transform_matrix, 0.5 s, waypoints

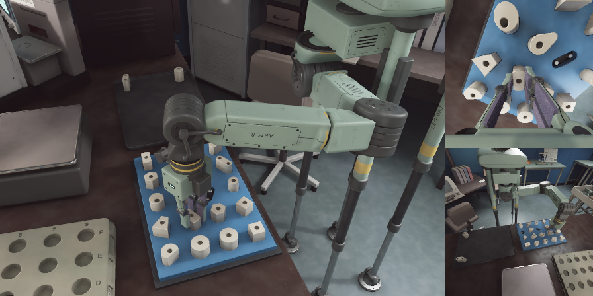R 658 288 49, 0 -1 -100, -86 -50 0, 20. Base. Camera 753 801 659, -23 -73 -64, -95 31 0
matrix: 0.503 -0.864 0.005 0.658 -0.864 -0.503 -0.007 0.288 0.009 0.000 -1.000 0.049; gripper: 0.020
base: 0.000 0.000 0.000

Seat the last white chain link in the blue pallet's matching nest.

matrix: 0.503 -0.864 0.005 0.658 -0.864 -0.503 -0.008 0.288 0.009 0.000 -1.000 0.052; gripper: 0.035
